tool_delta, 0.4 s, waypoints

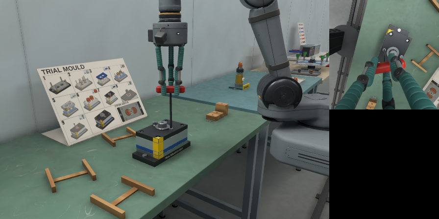R 17 189 805, 1 100 -1, -91 0 -42, 29. Base. Camera 411, 0 30 95, 100 1 0

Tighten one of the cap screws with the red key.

R498502500499499598491
